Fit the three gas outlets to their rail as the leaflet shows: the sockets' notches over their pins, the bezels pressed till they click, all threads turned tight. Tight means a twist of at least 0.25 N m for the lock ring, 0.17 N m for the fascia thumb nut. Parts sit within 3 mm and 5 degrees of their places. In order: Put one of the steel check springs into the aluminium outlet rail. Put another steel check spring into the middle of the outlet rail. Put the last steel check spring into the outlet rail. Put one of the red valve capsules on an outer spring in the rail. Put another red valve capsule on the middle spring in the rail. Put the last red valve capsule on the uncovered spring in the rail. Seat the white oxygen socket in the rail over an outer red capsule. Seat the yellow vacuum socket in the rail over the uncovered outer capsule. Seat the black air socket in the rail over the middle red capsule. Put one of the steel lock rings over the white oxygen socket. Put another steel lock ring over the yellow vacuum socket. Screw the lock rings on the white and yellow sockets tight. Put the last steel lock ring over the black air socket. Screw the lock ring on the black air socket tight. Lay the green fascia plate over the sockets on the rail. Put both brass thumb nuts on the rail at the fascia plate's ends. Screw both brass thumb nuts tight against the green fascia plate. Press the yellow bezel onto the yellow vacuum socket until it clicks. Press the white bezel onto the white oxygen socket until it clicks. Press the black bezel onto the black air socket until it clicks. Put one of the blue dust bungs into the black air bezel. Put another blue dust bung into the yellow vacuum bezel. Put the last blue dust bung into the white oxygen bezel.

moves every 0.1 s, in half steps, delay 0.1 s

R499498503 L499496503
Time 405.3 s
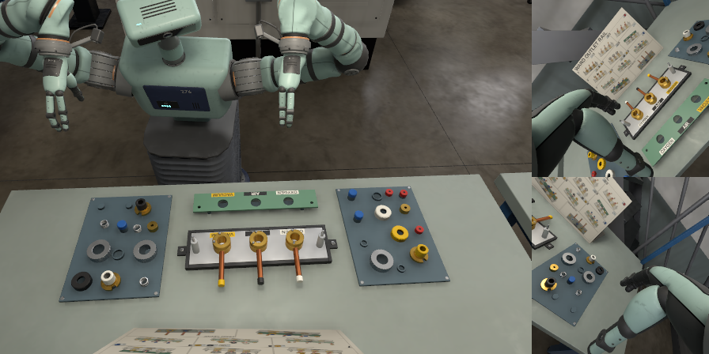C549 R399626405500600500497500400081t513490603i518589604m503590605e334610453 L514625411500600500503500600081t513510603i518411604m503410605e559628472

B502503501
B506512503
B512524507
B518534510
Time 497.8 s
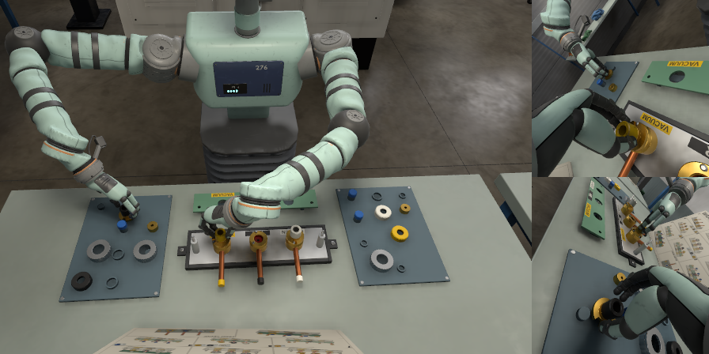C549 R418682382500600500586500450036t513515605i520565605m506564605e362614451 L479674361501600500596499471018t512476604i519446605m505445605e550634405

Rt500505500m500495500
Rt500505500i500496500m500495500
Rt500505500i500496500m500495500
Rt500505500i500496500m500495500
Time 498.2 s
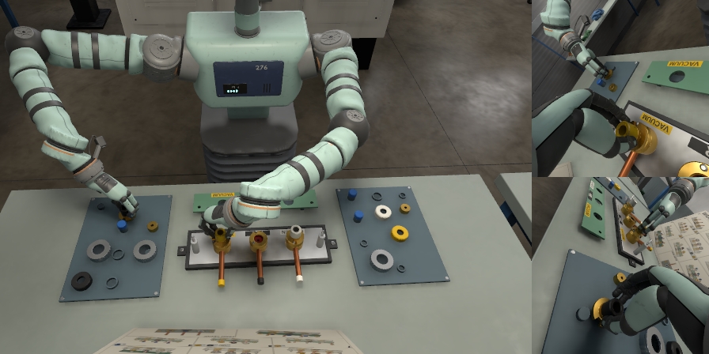C549 R418682382500600500586500450026t513520605i520560605m506558605e362614451 L479674361501600500596499471018t512476604i519446605m505445605e550634405

Rt500500499i500496500m500495500
Rt500499500i500496500m500497500
R502498503i500496501m500500499
Ri500496500m500501500
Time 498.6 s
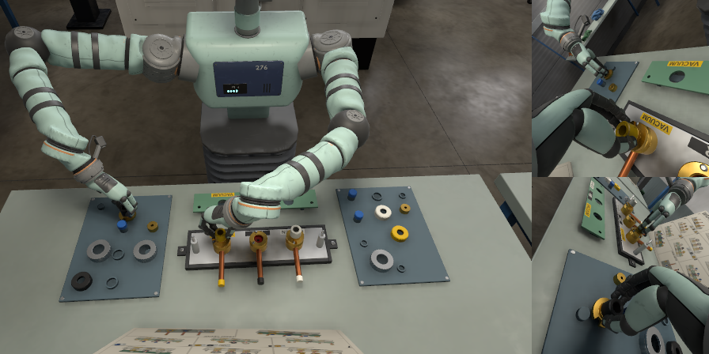C549 R418682382500600500586500450022t513520605i520555605m506555605e362614451 L479674361501600500596499471018t512476604i519446605m505445605e550634405

Ri500495500m500501500
Rt500506499i499497499m500497500
Rt501512497i499496498m500494498
Rt501511497m500495498
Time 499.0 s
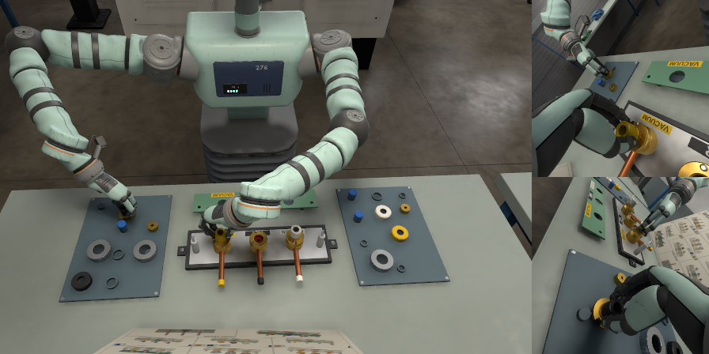C549 R418682382500600500586500450020t513521605i520553605m506554605e362614451 L479674361501600500596499471018t512476604i519446605m505445605e550634405

Rt501511497i499495498
Rt501512497i499494498m499495498
Rt501513497i499493498m499494498 Lt500483495
hold
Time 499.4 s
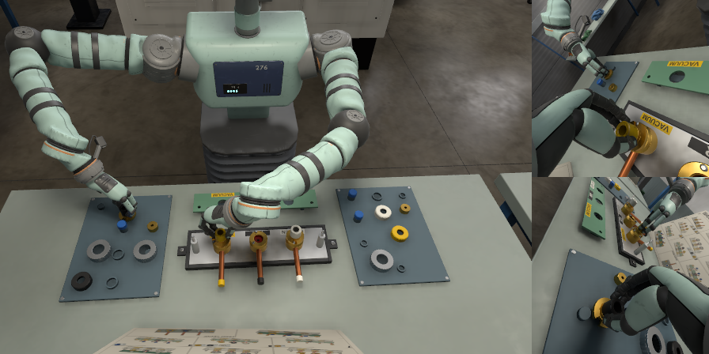C549 R418682382500600500586500450019t513523604i520554605m505554605e362614451 L479674361501600500596499471018t512476604i519446605m505445605e550634405

Lt500486496i499507498m500507498
Lt501494498i500503499m500503499
Lt501500500i500499500m500499500
Lt501501500i500498500m500499500
Lt500501500i500498500m500498500
Lt500502500i500497500m500498500
L502498503t500504500i500495500m500495500
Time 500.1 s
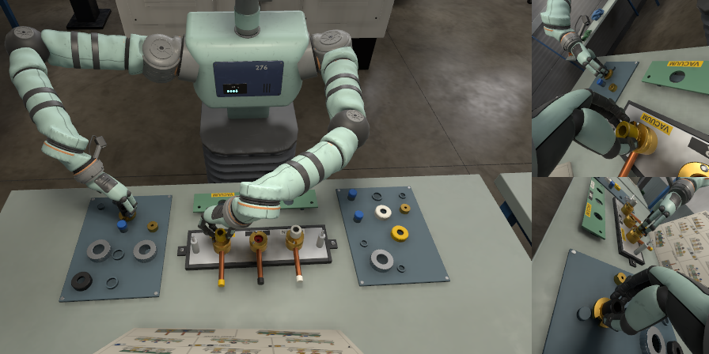C549 R418682382500600500586500450018t513523604i520553605m505554605e362614451 L479674361501600500596499471022t512478604i520445605m505443605e550634405

Lt500506500i500494500m500494500
Lm500496500
Lt501503500m501498500
R501494502
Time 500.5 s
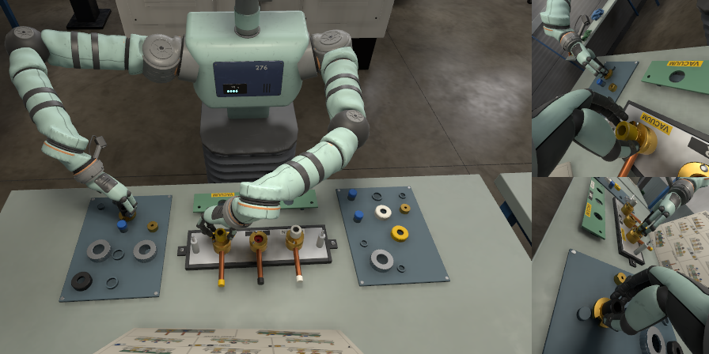C549 R418682382500600500586500450018t513523604i520553605m505554605e362614451 L479674361501600500596499471033t512484604i520438605m505438605e550634405

R501484502 L502486503498498501500i500499500
R504470502500502500500 L504470502498494501500t500501500i500498500m500498500
R504444502498506501500 L515450502500486500500t500507500i500493500m500493500
R505418501498510501500t500514496m500493497 L529436501500478500500t500512500i500487500m500487500
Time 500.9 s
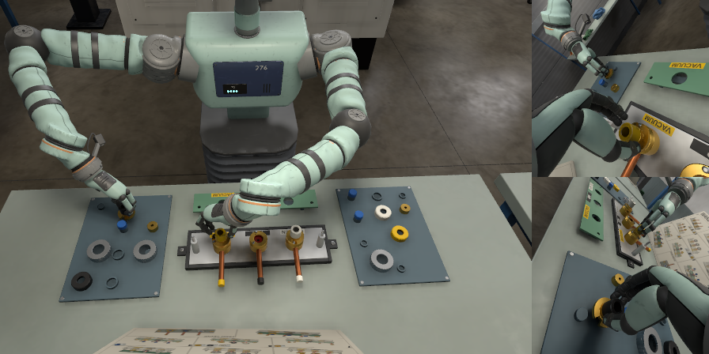C549 R419678382500600500586500449018t513523604i520553605m505554605e362612453 L480670361501600500597499474035t513484604i520437605m505437605e553631405

R528412497500514500500t500515495i499492498 L556450499500470500500t500515500i500486500m500486500
R557424489500514500500t501517495i499491498m500492497 L582478497500466500500
R580452482500514500500t501518494m500491496 L596498493500464500500i500495500
R596478477500514500500i498491497e523508423 L597502490501464502500e588492526
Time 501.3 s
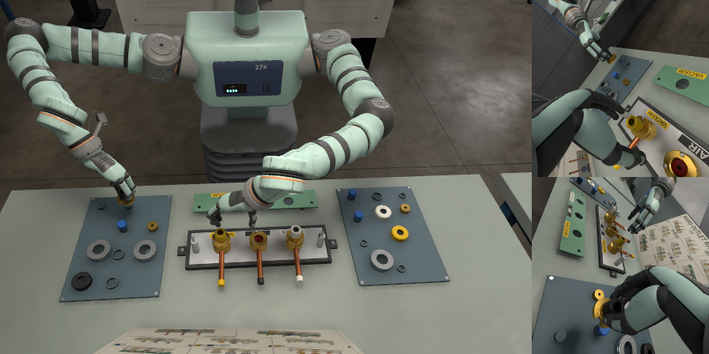C549 R427662380500600500580500440018t512523604i520553605m505554605e363612448 L493662360502600499600498498064t513499604i520423605m506423605e571627408

R602492476500514500500e535508411 L594502492501464502500
R603494477500514500500e543508409 L593500495500464500500
R602496480499514498500e551506411 L596500496500466500500
R604496479499514498500 L596500496502464499500
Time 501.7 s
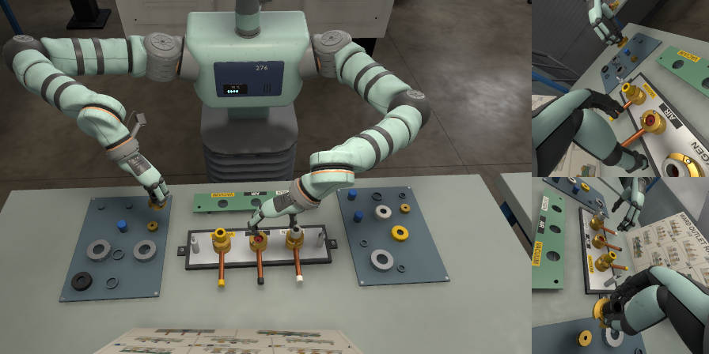C549 R446660375499600501574501433018t512523604i520553605m506554605e369613434 L511663358501600500598499522066t513500604i520422605m505422605e585625413

R604498479499514498500 L597500495502464499500
R603498477497514499500 L597502495500464500500
R603498477497514499500 L596502493500464500500
R603498477500514500500 L596502493500464500500
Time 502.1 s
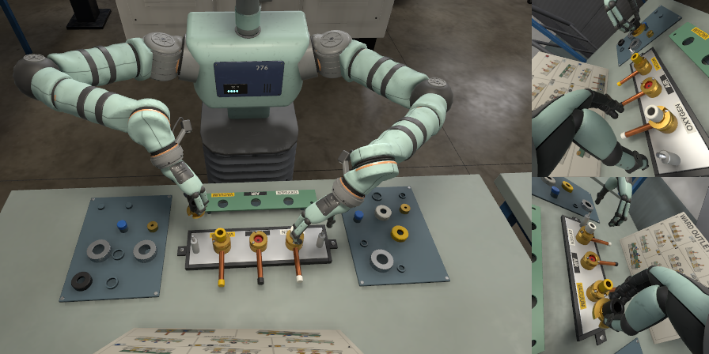C549 R471660369500600500566501425018t512523604i520553605m506554605e389613412 L535664356501600500586499551066t513500604i520422605m505422605e601624426

R603498477500514500500 L596500493500464500500
R601500478497514499500 L597500495500464500500
R587514482497514499500 L595502494500464500500
R571534485499514498500 L593504495500464500500
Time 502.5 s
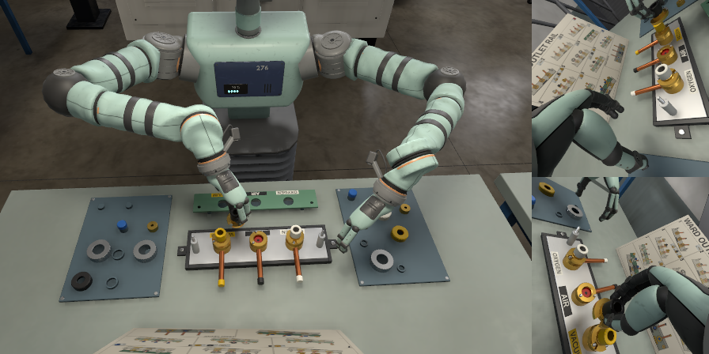C549 R491661364499600501558501419018t512523604i520553605m506554605e405612403 L554665354500600500571500570066t513500604i520422605m505422605e608623433

R541540491499512498500 L574522495499466498500e517498525
R512536497 L550544498499468498500e510506513
R498520501499504498500 L523542500499476498500e504512502
R497506502t503518494 L505530501500484500500e500506500
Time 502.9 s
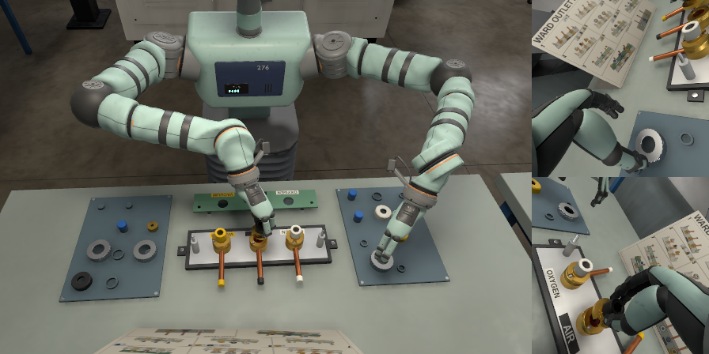C549 R502669362500600500551501414018t512523604i520553605m506554605e417616398 L572672353499600500548500588066t513500604i520422605m505422605e613623440

L499514503500492500500e497502495
L498502504e497504495
Le498504497
hold
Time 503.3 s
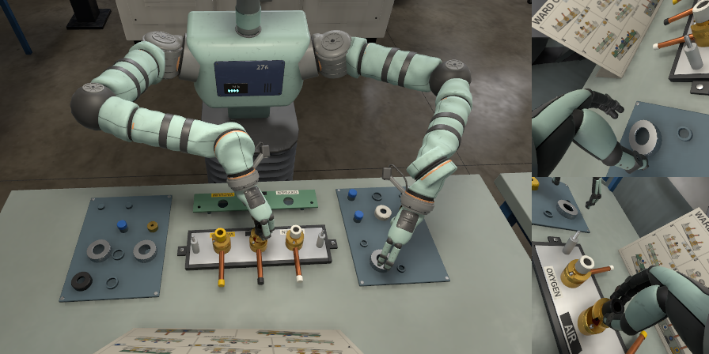C549 R502670362500600500551500414018t513523604i520553605m506554605e417616398 L572676353499600500544500590066t513500604i520422605m505422605e613623440

hold
hold
R495496503 L497496502
R492496502 L494496501
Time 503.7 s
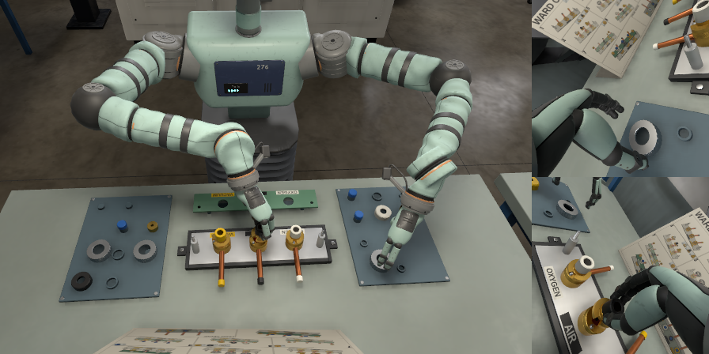C549 R501670362500600500551500414018t513523604i520553605m506554605e417616399 L572676353499600500544500590066t513500604i520422605m505422605e613623440

L494496501
hold
L497496502500498500500
hold
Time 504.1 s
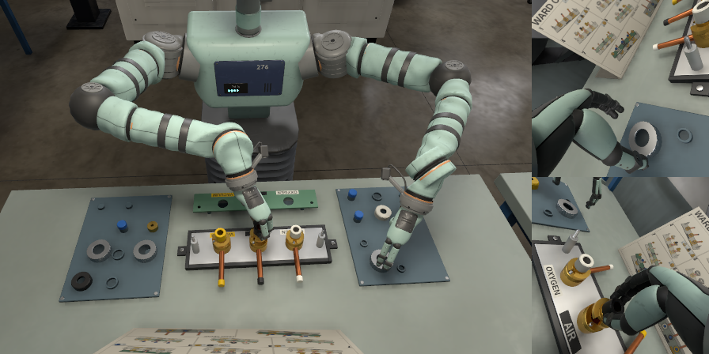C549 R501670362500600500551500414018t513523604i520553605m506554605e416616399 L572676353499600500543500590066t513500604i520422605m505422605e613623440

R497496502500498500500 L498498504
R497502502501494497500 L498506504
R495508503500492496500 L497518502499500498500
R495510503501494497500t501518495 L497534502
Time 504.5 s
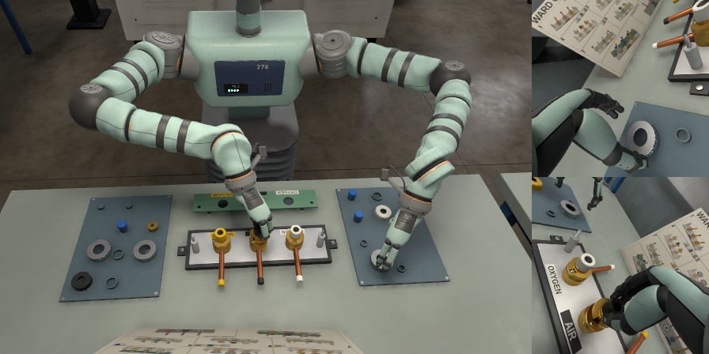C549 R501671362502600500554499416018t513523604i520553605m506554605e415618399 L572678353500600500543500590066t513500604i520422605m505422605e613624440

R497512502 L498544504
R498512501 L499538503
R499510503 L499524503
R498504504499498498500 L499510503
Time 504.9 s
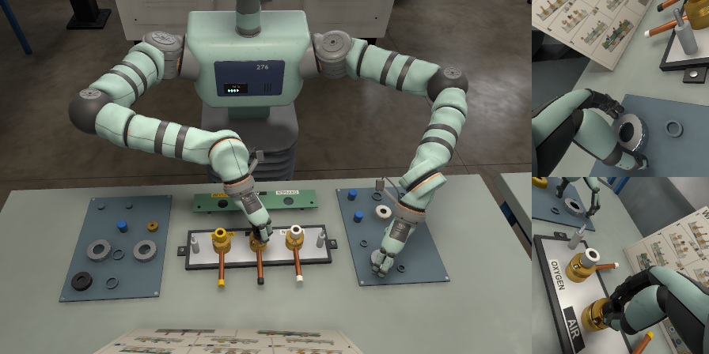C549 R501674362502600501555500416018t513523605i520553605m506554605e414620399 L572686353500600500543500590066t513500604i520422605m505422605e613627439

R497498502499496498500
R497498502500496500500 L497496502
hold
hold
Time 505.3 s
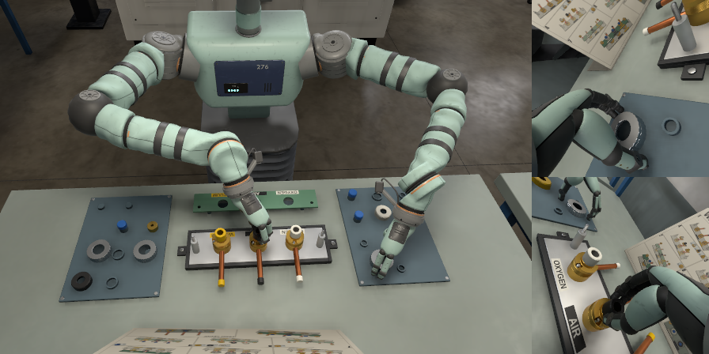C549 R500674362502600501557500418018t513523605i520553605m506554605e414620399 L572687353500600500543500590066t513500604i520422605m505422605e613628439

Lt500497500i500502500m500503500
Lt500494500i500505500m500505500
Lm500505500
Lt500494500i500505500m500505500
Lt500494500i500505500m500505500
Lt500495500i500505500m500505500
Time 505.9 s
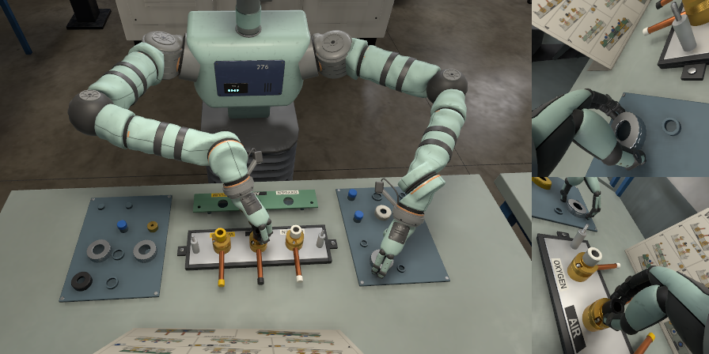C549 R500674362502600501557500418018t513523605i520553605m506554605e414620399 L572687353500600500543500590056t513495604i520426605m505427605e613628439

Lt500495500i500505500m500505500
Rt500518494i499491497m499492497 Lt499500500i500505500m500500501
Lt500497500i500501500m500501500
Lt500489499i500504500m500504499
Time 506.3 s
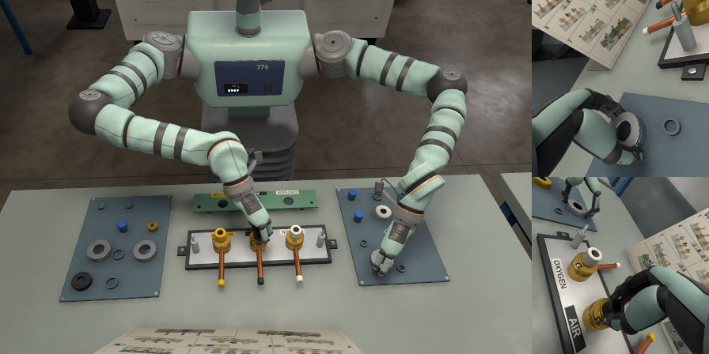C549 R500674362502600501557500418018t513523604i520553605m505554605e414620399 L572687353500600500543500590049t513492604i520431605m505430606e613628439

Lt501481498i499507499m500509498
Lt502479497i499509499m500509498
Lt502479497i499510499m500510498
Lm500511498
Li499510499
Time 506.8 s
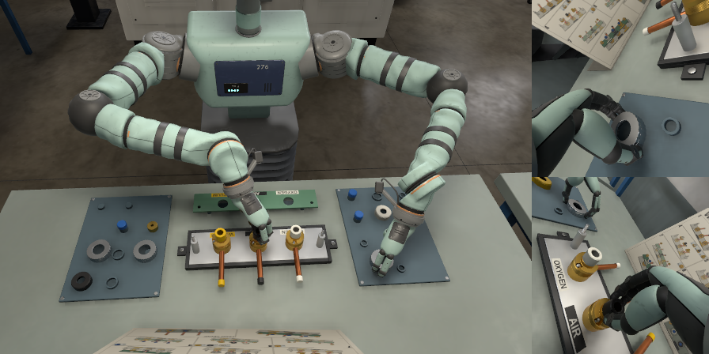C549 R501674362502600501557500418019t512522604i520553605m505554605e414620398 L572687353500600500543500590046t513489605i520432605m505431605e613628439

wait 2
Rt500510497i499495498m500495498
Rt500501500i500499500m500499500
Rt500499500i500501500m500501500
Rt500499500i500502500m500502500
Rt500498500i500502500m500502500
Rt500498500i500503500m500503500
Rt500494500i500507500m500507500
Rt500495500m500506500
Rt501497500
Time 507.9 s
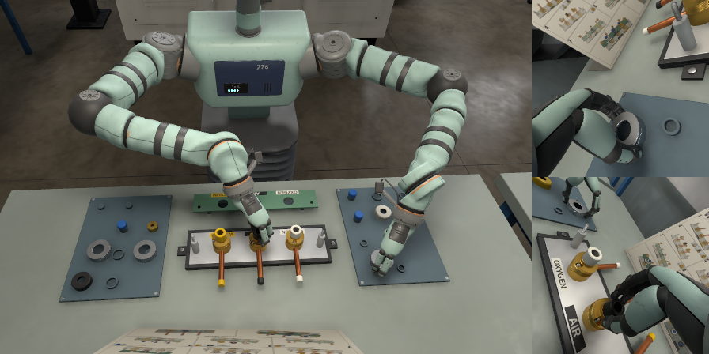C549 R500674362502600501557500418029t512518605i520559605m505560605e414620398 L572687353500600500543500590046t513489605i520432605m505431605e613628439

hold
hold
hold
R499492503
R499478503
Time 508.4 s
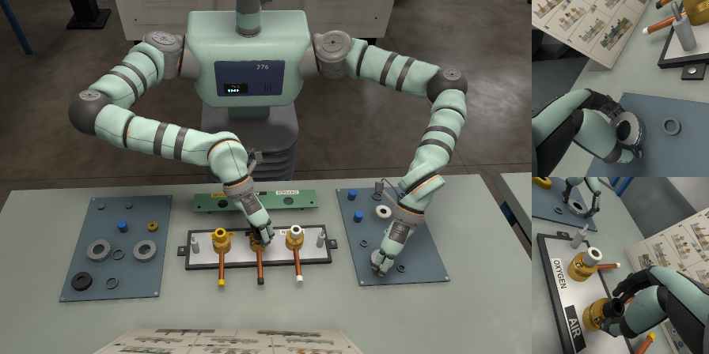C549 R501674362502600501557500418034t513516605i520562605m505563605e414620399 L572687353500600500543500590046t513489605i520432605m505431605e613628439

R492460502t500496500i500505500m501504500
R479440501t500490500i500510500m501510500
R456440501t500485500i500515500m500515500
R422464498500498500500t500487500i500513500m500513500
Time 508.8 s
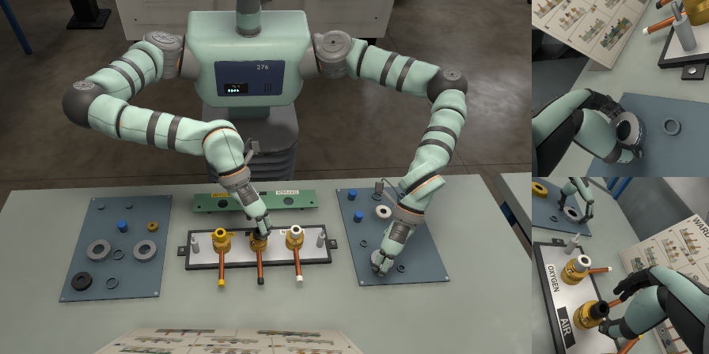C549 R496664362502600501557499418050t513508605i520571605m506571605e409614401 L572687353500600500543500590046t513489605i520432605m505431605e613628439

R399490496
R390500496501498502500m500503500
R390502496
R392502495501498502500
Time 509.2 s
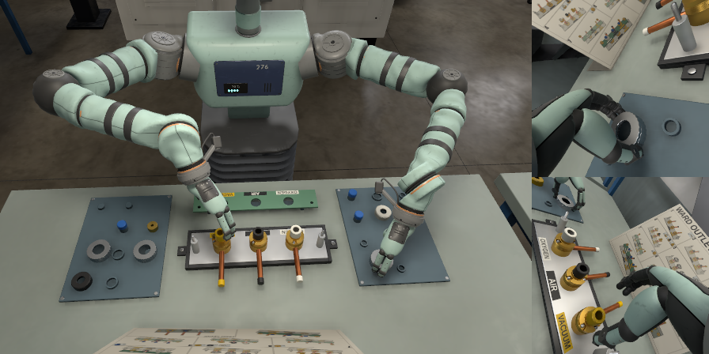C549 R473663360502600501558499419066t513500605i520579605m505579605e391615410 L571687353500600500543500590046t513489605i520432605m505431605e613628439

R392502495
R393502497499498503500
R395502496
R395502496500498500500
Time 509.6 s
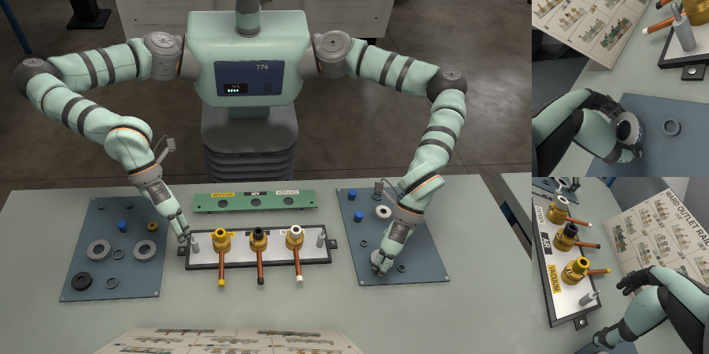C549 R450664359501600500559499419066t513500605i520579605m505579605e377616422 L571687353500600500543500590046t513489605i520432605m505431605e613628439

R395502496
R394502494501498502500e469492549
R395502496
R395502496
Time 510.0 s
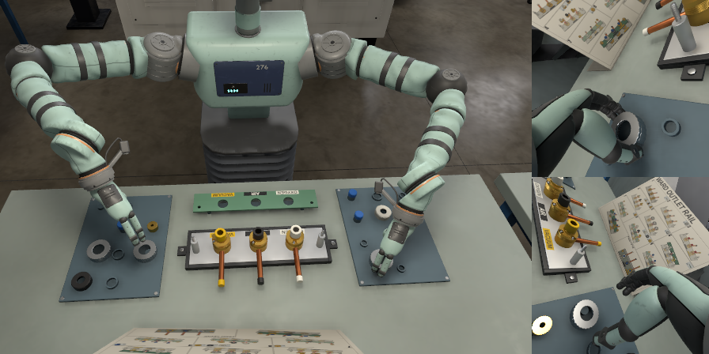C549 R427665357501600500561500420066t513500605i520579605m505579605e368615434 L571687353500600500543500590046t513489605i520432605m505431605e613628439

R402512496499498503500
R422534498
R448546499
R475542501
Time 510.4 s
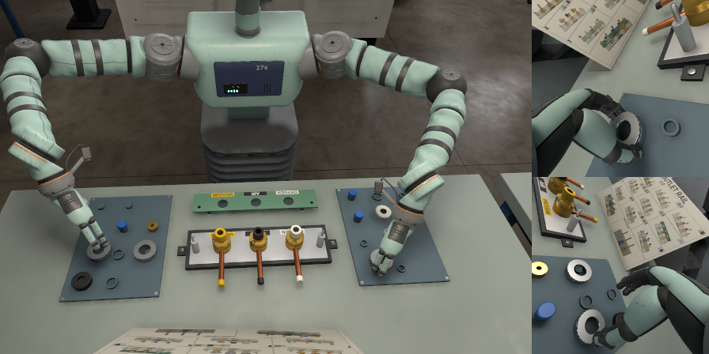C549 R410670356500600500561500421066t513500605i520579605m505579605e365616440 L571687353500600500543500590046t513489605i520432605m505431605e613628439

R495528503
hold
hold
R501496502
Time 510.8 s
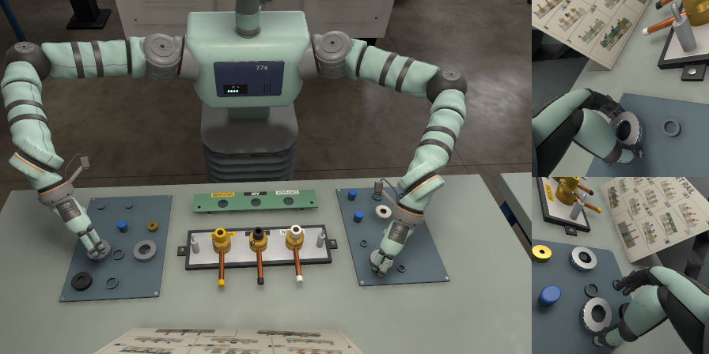C549 R408676356500600500561500421066t513500605i520579605m505579605e365618440 L571687353500600500543500590046t513489605i520432605m505431605e613628439

hold
R501502502
R503512501
R503526501
R501540502
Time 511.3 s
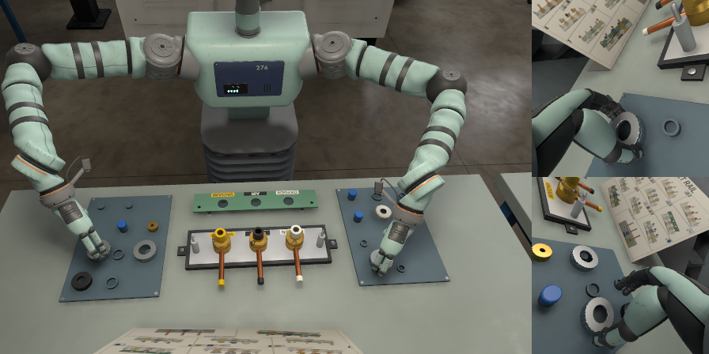C549 R409679356500600500561500421066t513500605i520579605m505579605e365619439 L571687353500600500543500590046t513489605i520432605m505431605e613628439

R501542502
R501532502500498500500
R501518502
hold
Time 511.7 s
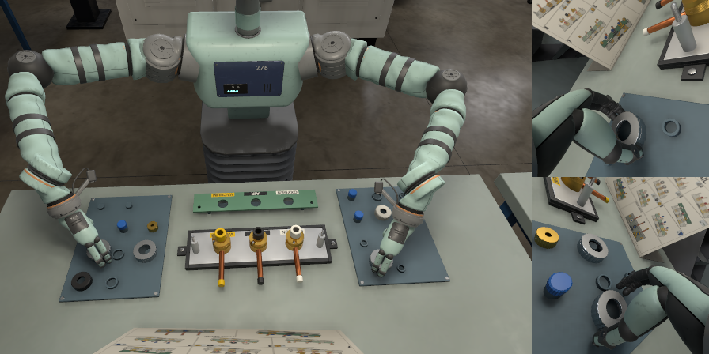C549 R409687356500600501562501421066t513500605i520579605m505579605e365622438 L571687353500600500543500590046t513489605i520432605m505431605e613628439

hold
Rt500501500i500498500m500498500
Rt500504500i500495500m500495500
hold
Rt500504500i500495500m500495500
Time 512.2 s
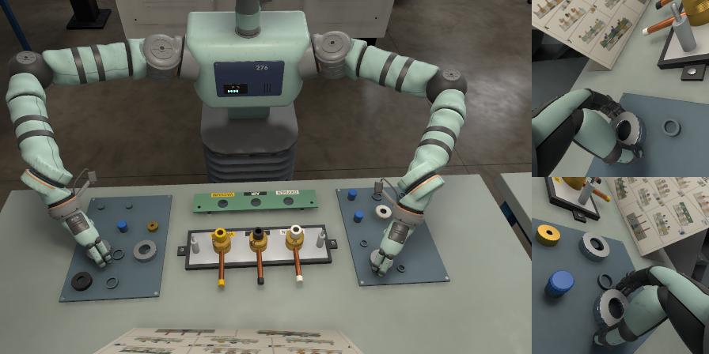C549 R409687356500600500562500421061t513502605i520576605m505576605e365622438 L571687353500600500543500590046t513489605i520432605m505431605e613628439

Rt500504500i500495500m500495500
Rt500504500i500495500m500495500
Rt500504500i500495500m500495500
Rt500504500i500495500m500495500
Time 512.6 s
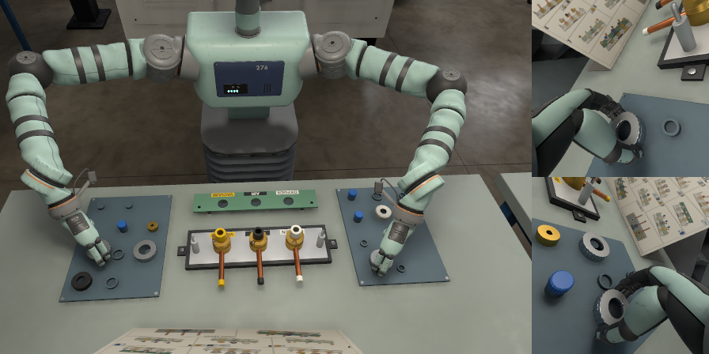C549 R409687356500600500562500421050t513506605i520569605m505569605e365622438 L571687353500600500543500590046t513489605i520432605m505431605e613628439

Rt500504500i500495500m500495500 Lt500480497m500509499
Rt500499500i499500500m500499500
Rt500506500i499498500m500498500
Rt500513499i499495500m500495499
Rt501518498i499492499m500493498
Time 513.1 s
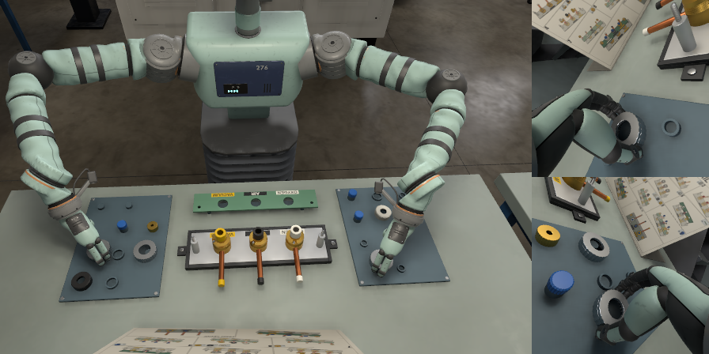C549 R409687356500600500562500421047t513508605i520567605m505568605e365622438 L571687353500600500543500590046t512489605i520432605m505431606e613628439

Rm500492498
Rt501518498i499490499m500490498
hold
Rm500491498
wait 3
R504496502
hold
hold
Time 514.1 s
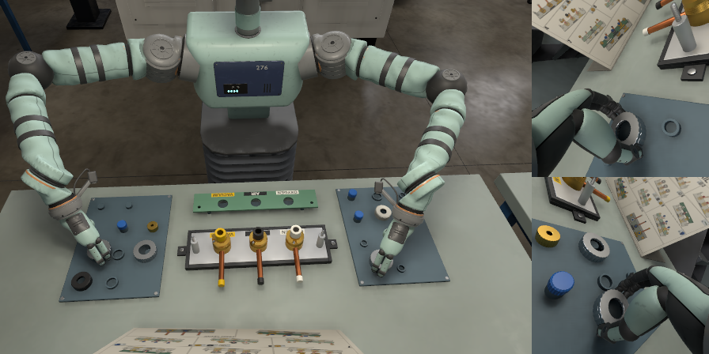C549 R409687356500600500562500421046t513509605i520567606m505567605e365622437 L571687353500600500543500590046t512489605i520432605m505431606e613628439

Lt502480496m500510498
hold
R501492502500498500500 L499494503500498500500
R501484502500494500500 L499486503500492500500
R501468502499486498500 L501474502500484500500
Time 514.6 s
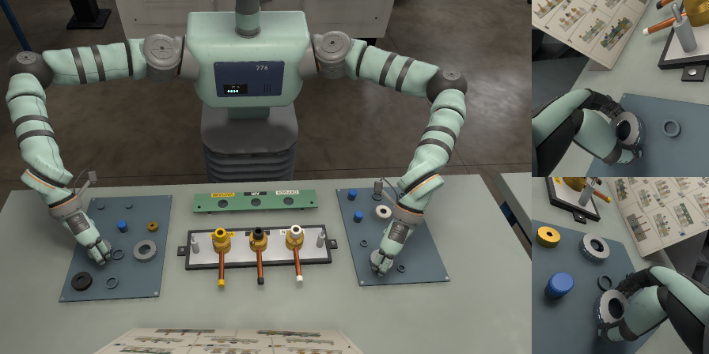C549 R410686356500600501564500423046t513509605i520567606m505567605e365622437 L571686353500600500541500591046t513489604i520431605m505431606e613627439

R499450503500476500500 L501460502500476500500
R502436503500470500500 L500448504500470500500
R507430503500466500500 L499442503500466500500
R519434505500464500500 L493442504500464500500
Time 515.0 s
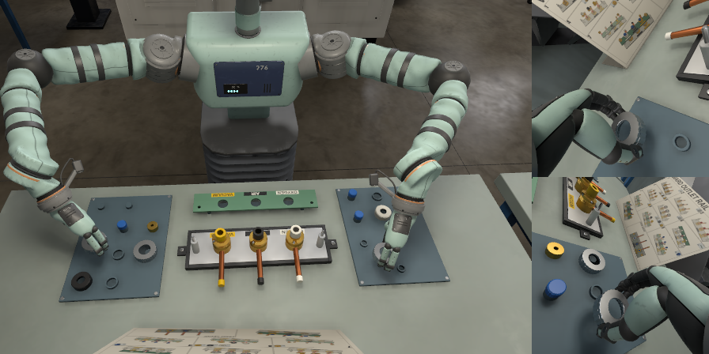C549 R410673356500600500579500438046t513509605i520567606m505567605e366621437 L571676353500600500520500598046t513489604i520431605m505431606e613622440

R537446503500464500500e516494469 L484446505500464500500
R549460503500464500500e521496462 L476454507500464500500
R557478505500464500500 L466464509500464500500
R564492506500464500500 L458476511500462500500
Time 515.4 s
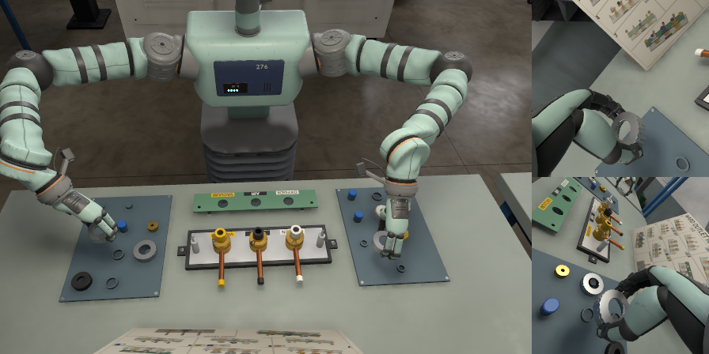C549 R418666356500600500591500459046t513509605i520567606m505567605e369619432 L567668354500600500496500600046t513489604i520431605m505431606e611617438

R564494506500464500500 L455484511500462500500
R562494507500464500500 L453492512500464500500
R563496508500464500500 L452494513500464500500
R565496507500464500500 L452496513500464500500
